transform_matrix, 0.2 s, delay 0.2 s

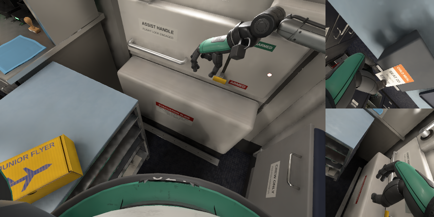R 491 -110 173, 1 0 -100, 53 85 1, 40, tips 15 19 124, 24 74 125, 6 74 125, -10 40 66, -22 39 59. L 193 824 79, -66 52 -54, -64 -1 77, 6, tips 15 -32 124, 16 -63 125, 6 -43 74, -10 -40 67, -21 -39 60. Base. Head 4 56. Camera 82 5 557, 54 4 -84, 7 -100 0
right matrix: -0.846 0.533 0.009 0.491 0.533 0.846 0.001 -0.110 -0.007 0.006 -1.000 0.173; gripper: 0.040; thumb: 0.015 0.019 0.124; index: 0.024 0.074 0.125; middle: 0.006 0.074 0.125; ring: -0.010 0.040 0.066; little: -0.022 0.039 0.059
left matrix: -0.392 -0.641 -0.660 0.193 -0.854 -0.013 0.520 0.824 -0.342 0.767 -0.543 0.079; gripper: 0.006; thumb: 0.015 -0.032 0.124; index: 0.016 -0.063 0.125; middle: 0.006 -0.043 0.074; ring: -0.010 -0.040 0.067; little: -0.021 -0.039 0.060
base: 0.000 0.000 0.000
head: 0.067 0.977

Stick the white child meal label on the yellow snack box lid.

right little: -0.021 0.039 0.060
left matrix: -0.392 -0.641 -0.660 0.193 -0.854 -0.013 0.520 0.824 -0.342 0.767 -0.543 0.080; gripper: 0.000; thumb: 0.014 -0.040 0.125; index: 0.016 -0.056 0.125; middle: 0.006 -0.043 0.075; ring: -0.010 -0.040 0.066
